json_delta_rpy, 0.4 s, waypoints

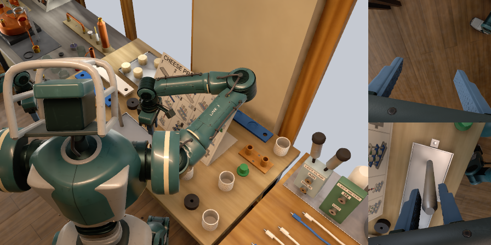R 314 -140 208, 0 -1 -100, -96 29 0, 27. L 422 338 153, -1 0 -100, -95 -31 1, 76. Base. Camera -454 -267 1213, 62 1 -78, 2 -100 0

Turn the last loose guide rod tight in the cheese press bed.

{"right": {"position": {"x": 0.1, "y": 0.1, "z": -0.1}, "rotation": {"roll": 0.0, "pitch": 0.0, "yaw": -10.4}, "grip": 0.00}, "left": {"position": {"x": 0.0, "y": 0.0, "z": 0.2}, "rotation": {"roll": -0.1, "pitch": 0.0, "yaw": 0.1}}}
